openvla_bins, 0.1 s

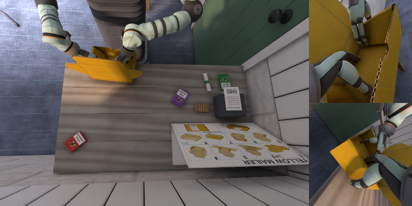R -299 -177 741, -9 45 89, 99 10 5, 51, tips 13 14 105, 18 79 105, 4 77 105. L -175 -173 768, -10 23 97, 64 -73 24, 81, tips 13 11 102, 18 -89 104, 4 -90 105. Base. Camera 1500, 7 -20 -98

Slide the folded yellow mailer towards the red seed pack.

128 128 128 128 128 128 150 128 128 128 128 128 128 127 129 128 128 128 128 128 128 128 233 128 128 128 128 128 128 128 128 128 128 128 128
